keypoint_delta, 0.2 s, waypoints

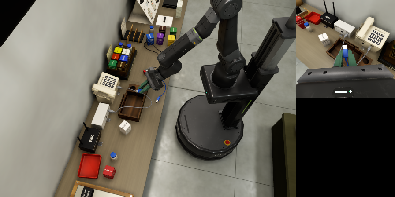R -39 1087 727, -73 64 -25, -41 -11 91, 14. Base. Camera 1253, 0 85 53, 100 0 0

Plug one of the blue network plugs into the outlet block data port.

R472500448484494529495494514 B500500500
